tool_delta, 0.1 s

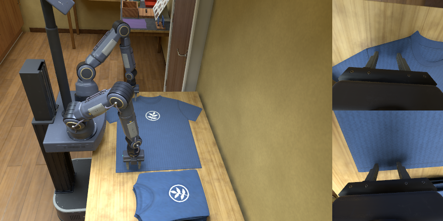R -80 1184 870, 0 100 0, 99 0 13, 52. L -157 1183 1476, 0 100 0, 99 0 12, 52. Base. Camera 1206, 6 65 76, 100 -9 0

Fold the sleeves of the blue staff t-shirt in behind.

R500500506 L501500506
